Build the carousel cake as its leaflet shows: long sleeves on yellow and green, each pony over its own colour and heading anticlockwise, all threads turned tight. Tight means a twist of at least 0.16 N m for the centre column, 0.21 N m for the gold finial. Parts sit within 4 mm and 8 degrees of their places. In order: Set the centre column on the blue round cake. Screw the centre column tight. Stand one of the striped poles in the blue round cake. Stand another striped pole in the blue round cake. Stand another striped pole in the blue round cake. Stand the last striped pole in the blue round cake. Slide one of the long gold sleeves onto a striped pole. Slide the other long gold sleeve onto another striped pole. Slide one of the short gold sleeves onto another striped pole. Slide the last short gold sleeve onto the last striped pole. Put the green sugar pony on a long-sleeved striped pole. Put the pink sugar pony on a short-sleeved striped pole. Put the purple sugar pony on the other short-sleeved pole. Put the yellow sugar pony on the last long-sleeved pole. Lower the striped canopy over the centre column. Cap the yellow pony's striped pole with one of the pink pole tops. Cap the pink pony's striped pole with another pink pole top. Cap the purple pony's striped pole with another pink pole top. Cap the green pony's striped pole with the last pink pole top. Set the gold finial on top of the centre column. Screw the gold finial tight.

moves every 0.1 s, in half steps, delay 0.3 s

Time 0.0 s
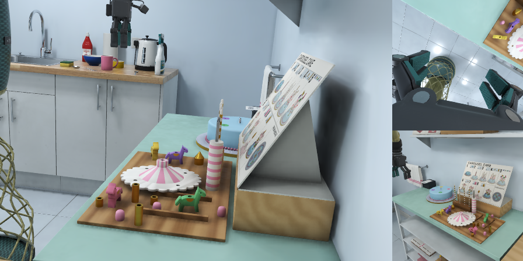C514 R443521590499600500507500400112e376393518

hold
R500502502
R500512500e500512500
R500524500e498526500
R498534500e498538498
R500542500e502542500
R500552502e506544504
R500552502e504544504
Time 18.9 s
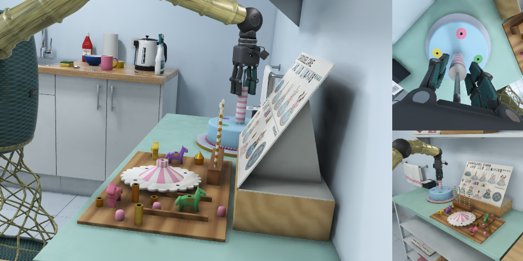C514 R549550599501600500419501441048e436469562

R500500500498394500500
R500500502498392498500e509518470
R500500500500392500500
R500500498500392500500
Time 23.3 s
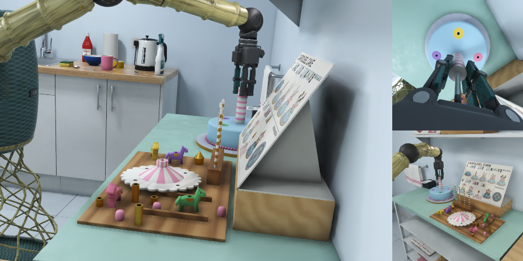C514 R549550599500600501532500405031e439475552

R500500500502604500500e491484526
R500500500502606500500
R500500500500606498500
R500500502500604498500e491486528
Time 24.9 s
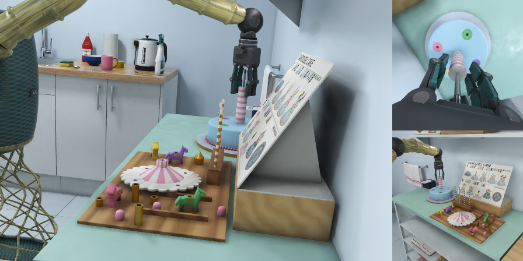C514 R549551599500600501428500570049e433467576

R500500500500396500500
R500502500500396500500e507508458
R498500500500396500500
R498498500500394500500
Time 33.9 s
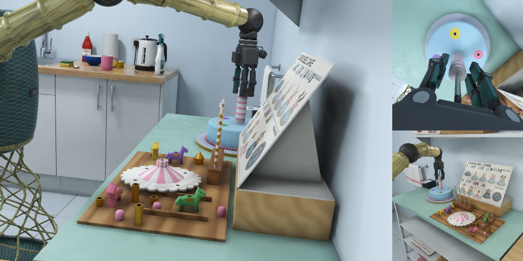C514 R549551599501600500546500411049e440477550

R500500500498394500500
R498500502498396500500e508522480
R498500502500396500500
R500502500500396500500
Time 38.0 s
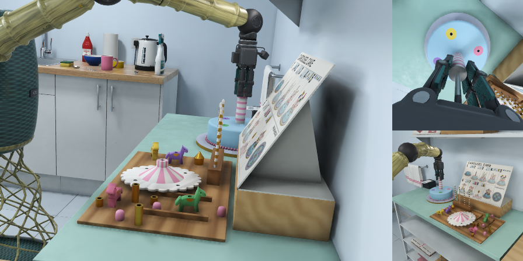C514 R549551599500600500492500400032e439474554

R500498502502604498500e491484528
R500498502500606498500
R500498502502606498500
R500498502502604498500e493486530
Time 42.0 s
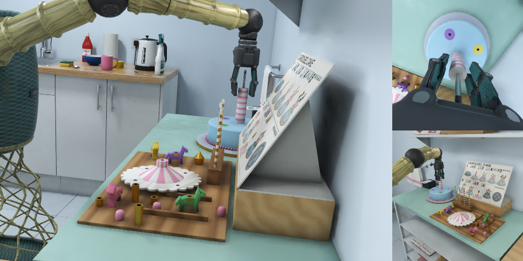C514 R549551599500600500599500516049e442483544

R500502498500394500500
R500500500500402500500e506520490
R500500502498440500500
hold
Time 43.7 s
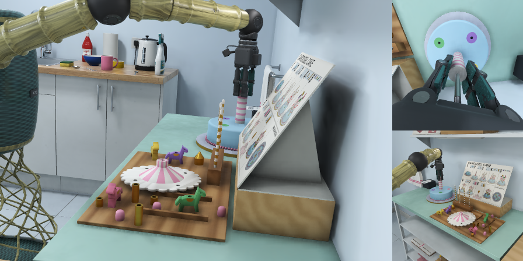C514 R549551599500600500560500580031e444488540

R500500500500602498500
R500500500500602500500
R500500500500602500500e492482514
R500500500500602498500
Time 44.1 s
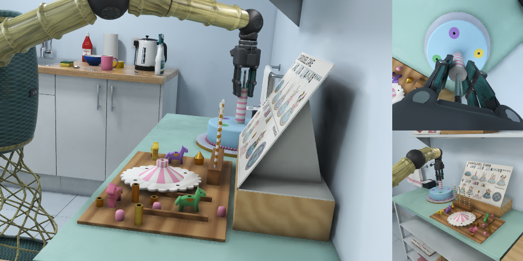C514 R549551599500600500599500515031e443484543

R500500502500602500500
R500498502500602500500e492482520
R500498502500602500500
R500498500500602500500
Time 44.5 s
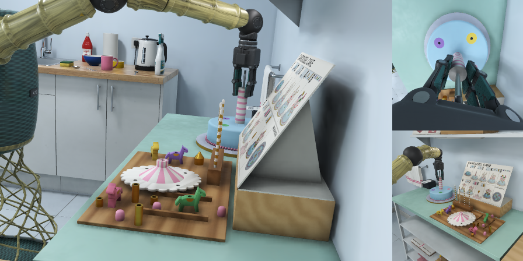C514 R549552599500600501575500434031e441479548

R500498500500602500500e492484522
R500498502500602500500
R500498502502602500500
R500498502502602500500
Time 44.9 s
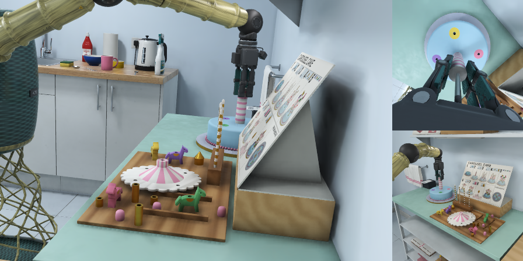C514 R549552599500600500507500400031e439475553

R500498502502602498500e490484524
R500498502502600498500
R500498502502600498500
R500498502500602498500
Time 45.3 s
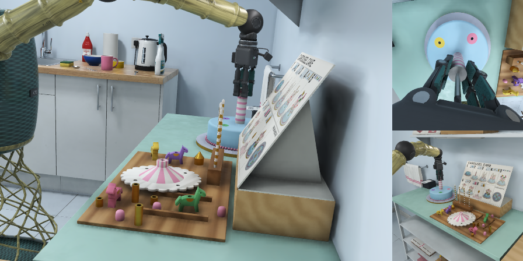C514 R549552599500600500435500424031e437472559

R500498502500602498500e491486530
R500498502500598498500
R500498502500582498500
R500498502500564498500
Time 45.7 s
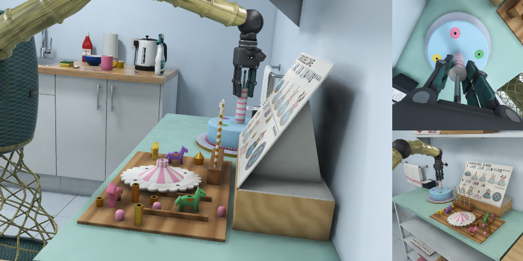C514 R549552599500600500402500482031e436470565

R500498502500554498500
R500498502500552498500
R500498502500554500500
R500498502502556500500e498498512
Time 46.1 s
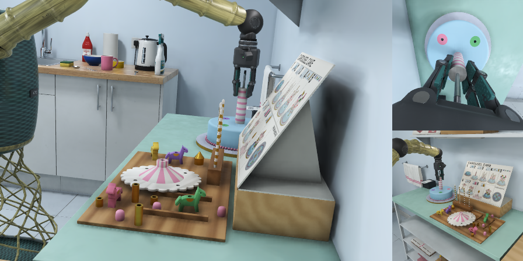C514 R549552599500600500409500542032e434468571

R500498502502558500500
R500498502500552500500
R500498502500534500500
hold
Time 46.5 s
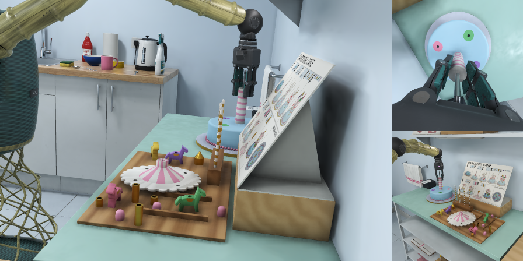C514 R549552599500600501429500570032e434467574

hold
R498498500500518500500
R498498502500532500500
R500498502500536500500
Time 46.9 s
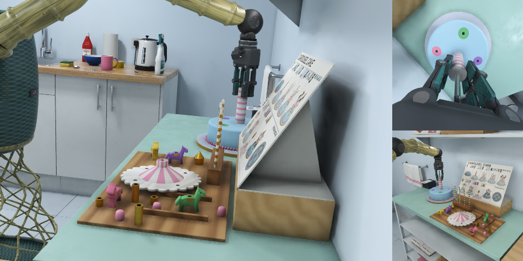C514 R549552599500600500443500582032e433467577

R500498502500534500500
R500498500500524500500
hold
hold
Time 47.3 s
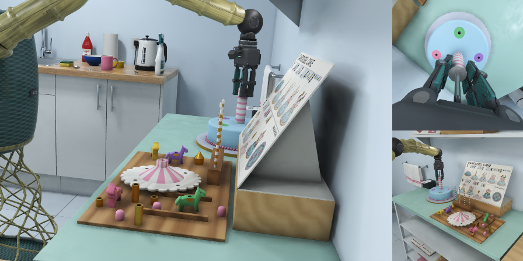C514 R549552599500600500460500592032e433467579

R498498500500504500515
hold
hold
R500500502
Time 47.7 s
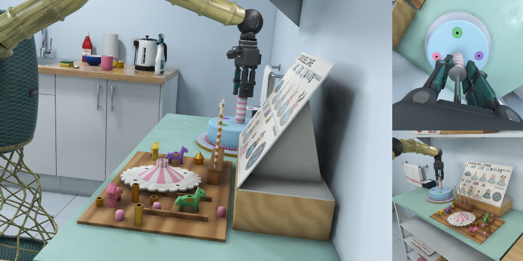C514 R549552599500600500466500594032e433467580

R500496500
R500472500
R494448498500498498500
R472450485500490498500e472456481
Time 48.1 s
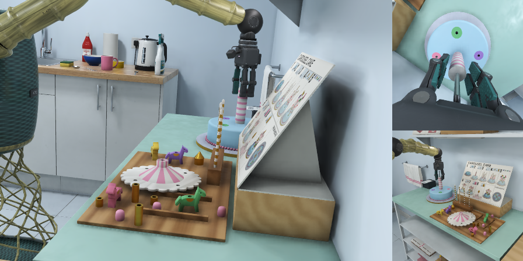C514 R549552599500600500467500594047e433467580

R445466469500480500500e457436465
R425482455500470502500e441422457
R411492448500464502500e433418449
R405496446500464502500e431424443
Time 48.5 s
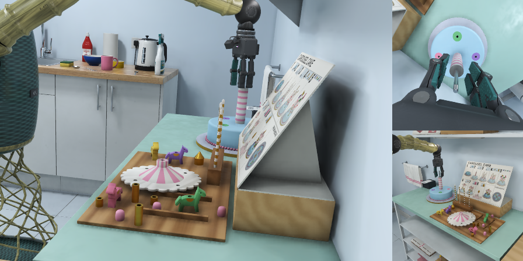C514 R543542596501600500460500592047e426458576

R405498444500462502500e431432439
R407500444500462502500e433442435
R415500442500462502500e439454431
R441500433498462502500e459472427
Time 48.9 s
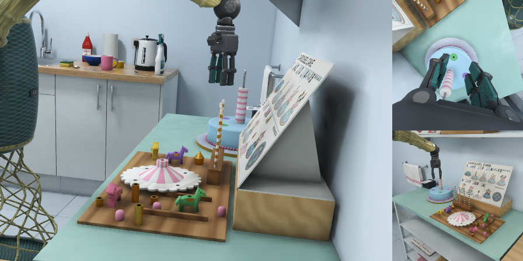C514 R526541586501600500439500579047e415445568

R473500423498462502500
R510502414500462502500
R536502405500462502483
R548502401498462502500e531540425
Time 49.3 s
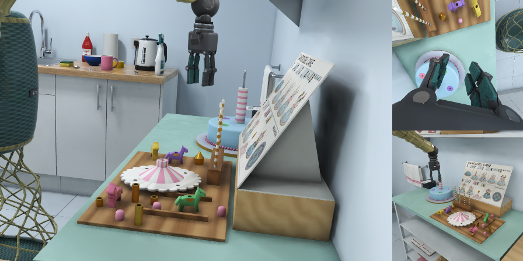C514 R510541572501600500419501558047e402434553

R550502403498464500500e531544427
R546500411500466500500e529542437
R539500423500470500500e525536450
R529500445498478500500e517528466
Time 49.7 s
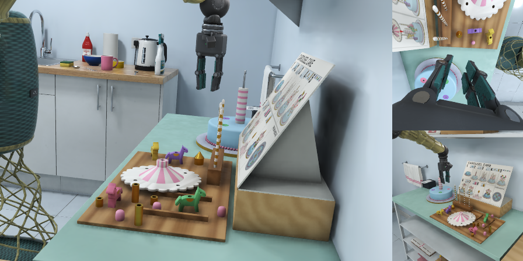C514 R518542551500600500405500532030e405439536

R519500466498486500500
R510498484
hold
hold
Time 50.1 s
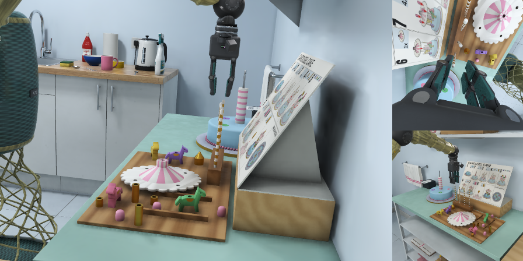C514 R526542536499600500401499512030e411448523

hold
hold
hold
R502520502
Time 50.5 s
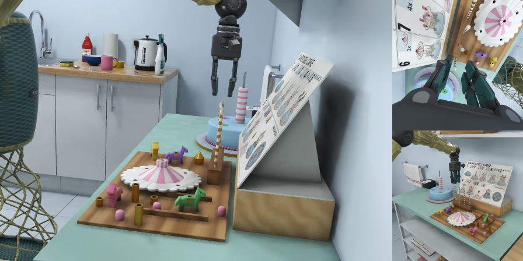C514 R526542535499600500401499511030e411449523

R504542504
R506558502498500500500
R502560502
R498556502e516518494
R498548500
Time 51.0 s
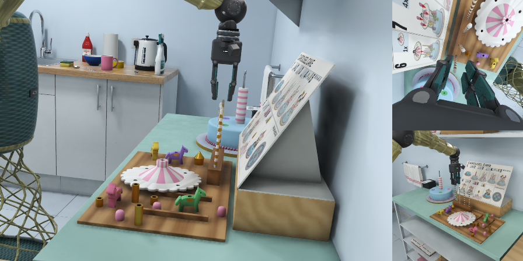C514 R526546535499600500401499511030e413450524

R500538500
R500528502
R500512502
hold
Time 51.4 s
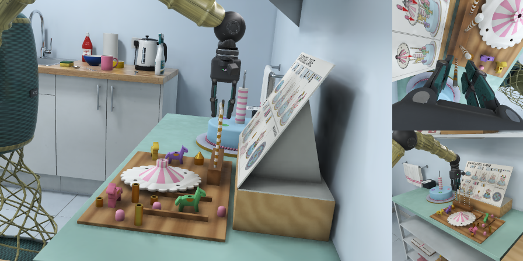C514 R527558535499600499401500511030e416453523

hold
R500498500500500500470
hold
hold
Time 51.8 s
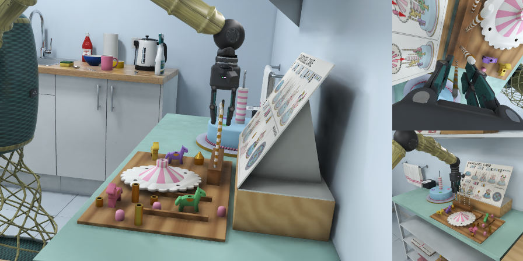C514 R527562535499600499401500511030e418455523

hold
hold
hold
R500486502
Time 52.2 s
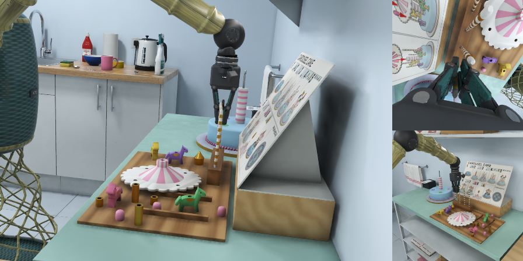C514 R527562535499600499401500511007e418455523

R498460502
R498440500
R498432500e482484496
R500440500
R500456500
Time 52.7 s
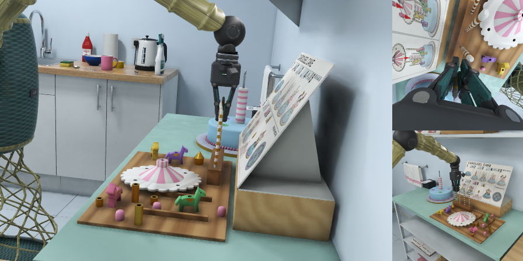C514 R527558535499600499401500511007e416453524

R500476502
hold
hold
R500500500
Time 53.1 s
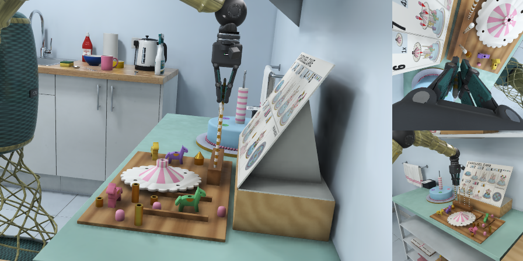C514 R527546535500600499401500511007e413450524

hold
R512496512
R535494531500502500500
R557494551500504500500
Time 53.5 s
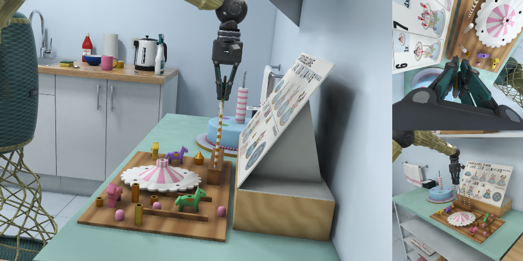C514 R527545535499600499401500511007e413450524

R573492567500506500500
R579488572500508500500
R581488572500508498500e567562565
R581490572500506498500e565572565
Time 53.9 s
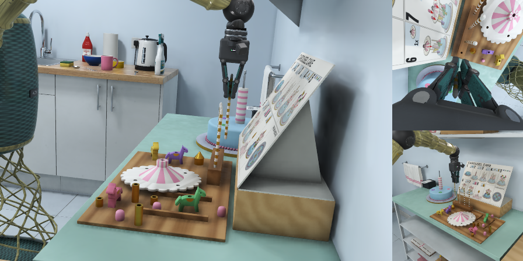C514 R534544541499600499401499513007e419453530

R581490572498506498500e567586571
R572490583498508498500
R554492593500508498500
R530492601500508498500
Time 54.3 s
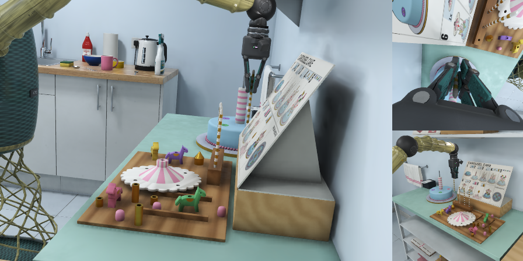C514 R552541557499600499402499518007e433467545

R510492608500508498500
R500494610500506500500
R496496610500506500500
R496498600500506500500
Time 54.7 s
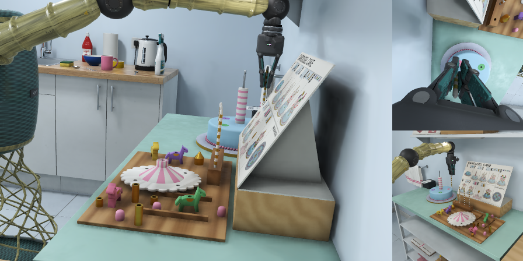C514 R564539576499600499403499524007e444485562

R496498584500506500500
R497504560500504500500
R499518530
R500518510
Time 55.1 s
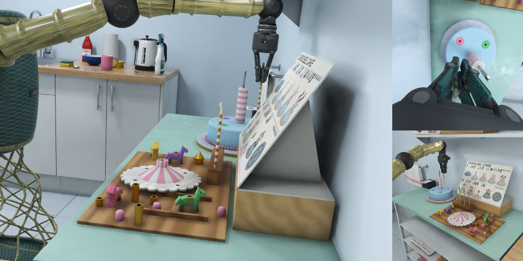C514 R563538600499600498404500529007e446491577

R498506500
R498500500
hold
hold
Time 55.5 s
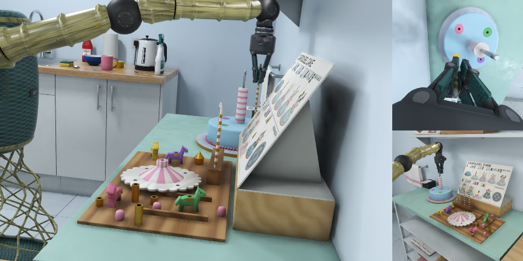C514 R563541608499600498405499531007e447495582

hold
R502504498
R502508498
R502512500
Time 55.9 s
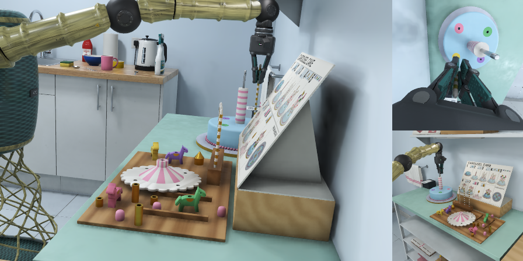C514 R563541608499600498405500530007e447494582

R500512500
R500514500
R500518500
R500532500
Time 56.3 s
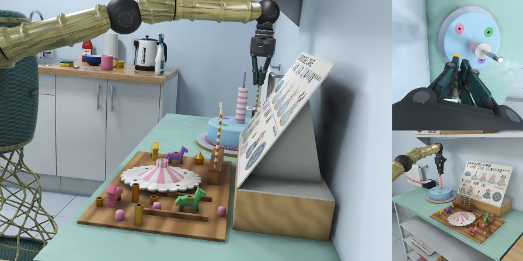C514 R563543608499600498405499530007e447495582

R500542500
R500546500
R500540500
R500532502
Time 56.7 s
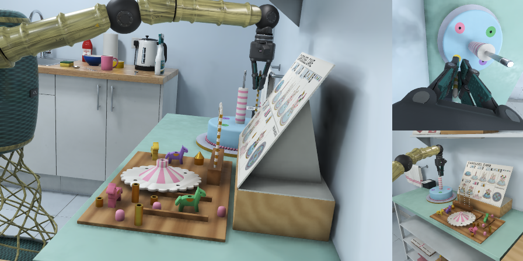C514 R563548608499600498405499530007e447494581

R500522500e502502490
R500510500
hold
hold
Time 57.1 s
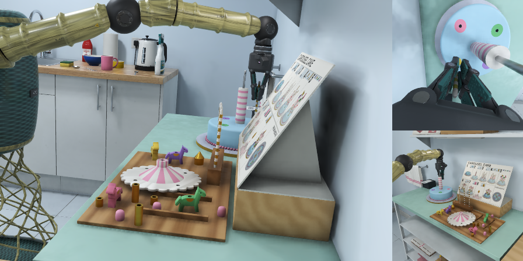C514 R563557608499600498405499531007e447495580

hold
R500502500500502500514
hold
hold
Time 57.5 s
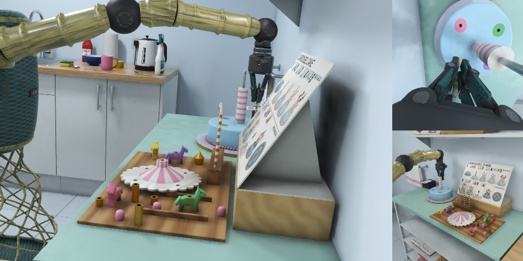C514 R563558608499600499405500530007e447495579

hold
R498482500
R498454500
R498426502
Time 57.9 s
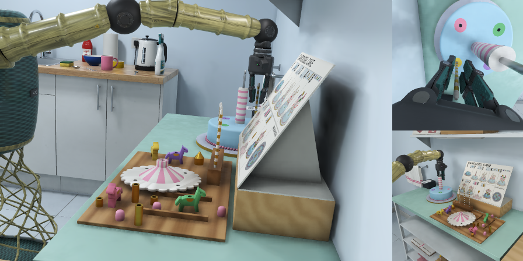C514 R563558608499600499405500531021e447495579

R496410502500498500500
R486424504500492500500
R466456511500482500500
R448478517500472500500
